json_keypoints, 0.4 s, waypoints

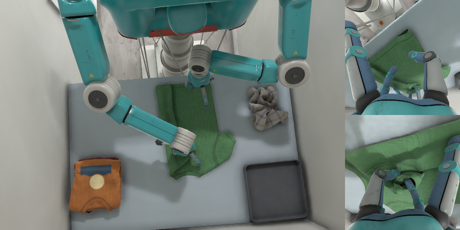R 476 -28 820, 7 5 -100, -58 82 0, 18, tips 0 -16 123, 96 0 108, 0 16 123, -92 0 112. L 247 56 869, 17 6 -98, -18 98 3, 38, tips 0 26 123, 96 0 108, 0 -26 123, -96 0 108. Base. Camera 493 -74 1932, -13 1 -99, 10 99 0
{"right": {"points": [467.4, -33.2, 939.8, 487.0, -43.5, 820.3, 464.9, -12.0, 820.1], "thumb": [0.0, -15.8, 122.7], "index": [96.2, 0.0, 108.5], "middle": [0.0, 16.1, 123.3], "ring": [-92.0, 0.0, 112.2]}, "left": {"points": [226.6, 48.0, 987.0, 241.5, 84.3, 869.9, 251.9, 26.9, 867.9], "thumb": [0.0, 26.0, 123.0], "index": [96.3, 0.0, 108.5], "middle": [0.0, -25.8, 123.3], "ring": [-96.1, 0.0, 108.2]}, "base": [0.0, 0.0, 0.000]}

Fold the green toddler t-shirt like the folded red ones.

{"right": {"points": [467.4, -32.9, 937.0, 486.9, -43.0, 817.5, 465.0, -11.9, 817.4], "thumb": [0.0, -16.2, 122.7], "index": [95.5, 0.0, 109.2], "middle": [0.0, 16.3, 123.1], "ring": [-96.0, 0.0, 108.2]}, "left": {"points": [226.5, 48.0, 987.0, 241.3, 84.2, 869.9, 251.8, 27.0, 868.0], "thumb": [0.0, 26.3, 123.0], "index": [96.7, 0.0, 108.4], "middle": [0.0, -26.3, 123.3], "ring": [-95.4, 0.0, 108.8]}, "base": [0.1, 0.0, 0.000]}
